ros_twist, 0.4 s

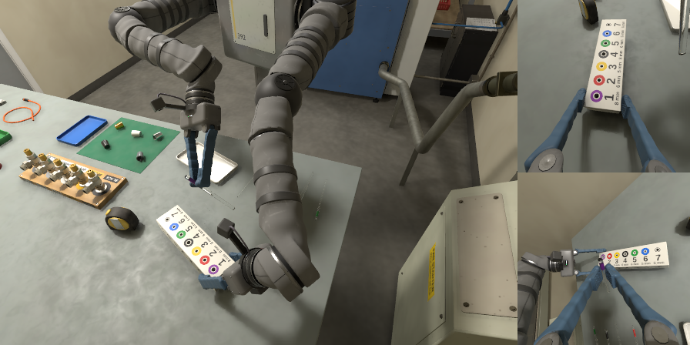R 588 252 189, 60 46 -66, 10 -86 -50, 6. L 667 362 39, 9 -66 -75, -97 9 -20, 69. Camera 810 642 642, -50 -48 -72, -64 77 -7

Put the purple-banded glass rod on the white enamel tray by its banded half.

right_twist: {linear: {x: -0.074, y: -0.082, z: -0.023}, angular: {x: 0.23, y: 0.43, z: -0.50}}
right_gripper: {position: 0.000}
left_twist: {linear: {x: 0.000, y: 0.000, z: 0.000}, angular: {x: 0.00, y: 0.00, z: 0.00}}
left_gripper: {position: 0.060}
